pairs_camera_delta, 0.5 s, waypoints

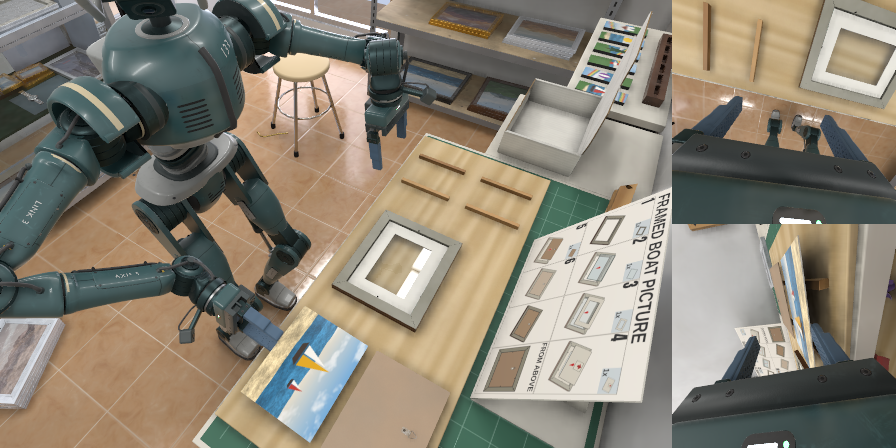R -114 212 757, 83 54 -15, -19 52 84, 72. L 120 -169 920, 15 68 72, -52 68 -53, 110. Base. Camera 792, -2 -63 -78

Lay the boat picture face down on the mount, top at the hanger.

R: position x=+1 y=+2 z=+2 rotation rx=+2.1 ry=-2.2 rz=+1.7 grip=-63 | L: position x=+0 y=+1 z=+0 | base forward=+0 left=+0 turn_left=+0.0
